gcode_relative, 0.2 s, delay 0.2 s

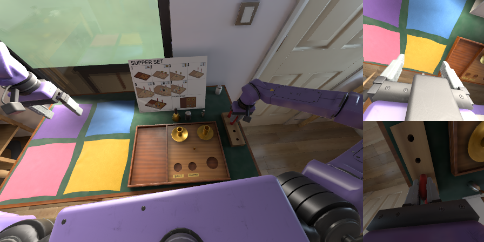R 435 -347 74, 0 0 -100, 15 99 0, 20. L 441 387 265, 0 0 -100, 0 -100 0, 94. Base. Head -8 58. Camera 119 -9 630, 53 -7 -85, -14 -99 0

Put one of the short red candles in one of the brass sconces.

T1 G91 G1 X0.3 Y0.0 Z8.7 A0.0 B0.0 C0.0 S0.0
